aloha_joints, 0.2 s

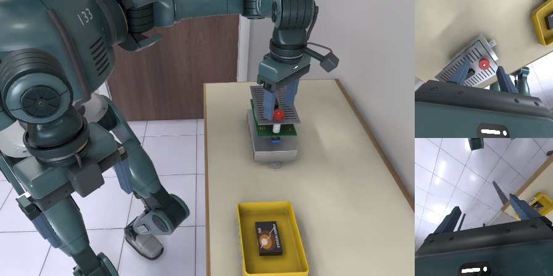R joints 109 42 -92 114 -73 93 -108, 391 -144 946, 0 0 -100, 0 100 0, 110. L joints 82 61 -69 108 91 -104 -140, 432 292 904, 0 0 -100, -12 -99 0, 60. Torso joints 277. Base. Camera 710 -232 1325, -52 54 -66, 74 67 -3
[1.439, 1.058, -1.211, 1.883, 1.584, -1.822, -2.443, 0.55, 1.895, 0.741, -1.611, 1.993, -1.279, 1.632, -1.885, 1.00, 0.277, 0.000, 0.000, 0.000]

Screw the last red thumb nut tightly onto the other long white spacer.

[1.477, 1.153, -1.160, 1.969, 1.664, -1.883, -2.358, 0.55, 1.895, 0.740, -1.611, 1.994, -1.279, 1.632, -1.884, 1.00, 0.277, 0.000, 0.000, 0.000]
